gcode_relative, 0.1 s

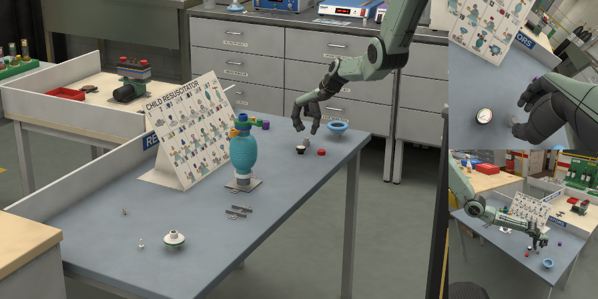R 640 -205 69, 0 0 -100, 100 6 0, 36, tips 19 29 149, 31 84 150, 9 83 150, -13 48 80. Base. Camera -903 1617 994, 68 -62 -39, -68 -73 -2

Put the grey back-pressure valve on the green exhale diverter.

G91 G1 X0.0 Y-0.3 Z-1.0 A0.0 B0.0 C0.0 S35.3
